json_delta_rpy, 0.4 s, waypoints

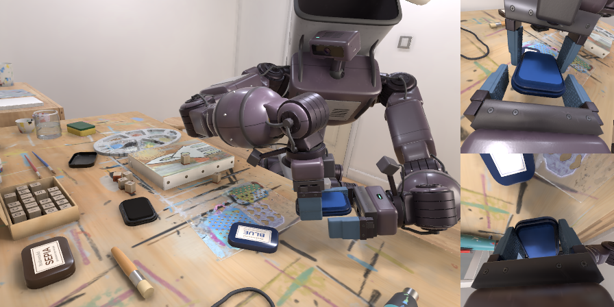R 846 -181 96, 0 23 -97, -99 16 3, 70. L 853 -139 81, -14 -96 -23, -99 14 2, 94. Camera 1346 -337 382, -93 -1 -37, -3 100 6

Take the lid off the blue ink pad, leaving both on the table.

{"right": {"position": {"x": 5.0, "y": -92.9, "z": -1.5}, "rotation": {"roll": -3.3, "pitch": 0.7, "yaw": -8.7}, "grip": 0.64}, "left": {"position": {"x": 8.3, "y": 56.9, "z": 13.5}}}
